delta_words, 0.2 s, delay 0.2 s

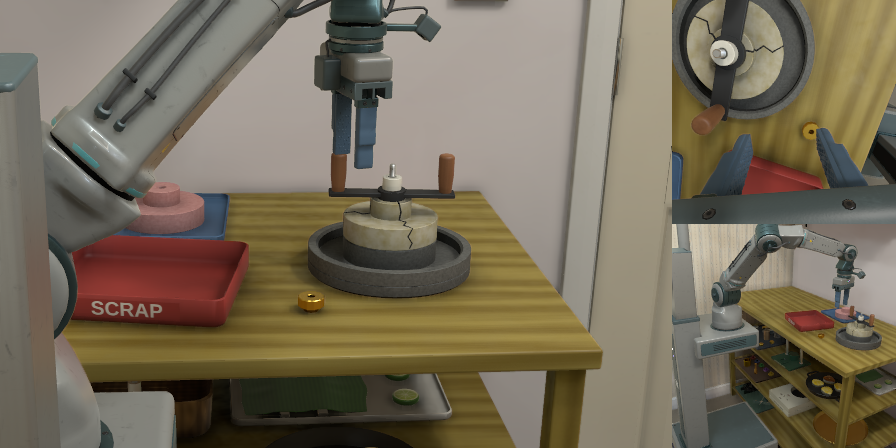R 28 342 1281, 0 100 0, 37 0 -93, 56. Base. Camera 519, 1 32 95, 100 -2 0

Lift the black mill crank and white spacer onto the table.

R right 50 up 13 away 70 cw 18 B500500500
